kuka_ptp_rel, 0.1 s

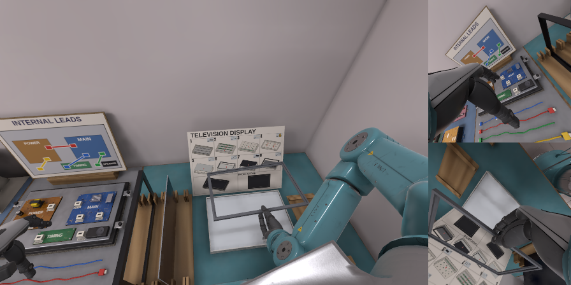R joints 62 45 -138 135 -9 -95 -46, 275 -267 186, 95 -23 -23, -22 6 -97, 2, tips 15 40 125, 24 56 126, 7 57 125. L joints -10 43 4 127 32 -74 23, 375 347 246, 0 0 -100, -100 0 0, 96, tips 15 12 123, 21 -106 124, 4 -106 125. Torso joints 511. Base. Head -20 45. Camera 96 -28 751, 67 -25 -70, -35 -94 0

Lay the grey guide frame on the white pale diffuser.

R: PTP_REL {A1 -2.22, A2 0.54, A3 1.70, A4 -0.83, A5 -0.32, A6 1.65, A7 -0.60}
R: GRIP(0.0)
L: PTP_REL {A1 -0.02, A2 -0.02, A3 -0.03, A4 -0.04, A5 -0.03, A6 0.05, A7 -0.02}
